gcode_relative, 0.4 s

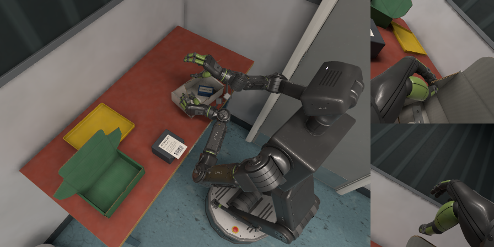R 554 66 1201, 82 47 -34, 30 16 94, 79, tips 15 0 125, 23 94 125, 6 94 126, -10 40 66, -21 39 59. L 559 87 1014, 97 -25 -8, -25 -97 1, 0, tips 15 -39 123, 21 -52 125, 7 -53 124, -10 -43 56, -22 -42 51. Base. Camera 44 604 1969, 35 -37 -86, -68 -73 3

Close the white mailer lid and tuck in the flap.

T1 G91 G1 X-14.4 Y-0.7 Z-25.6 A0.0 B0.0 C0.0 S79.2
T2 G91 G1 X0.0 Y0.1 Z-0.4
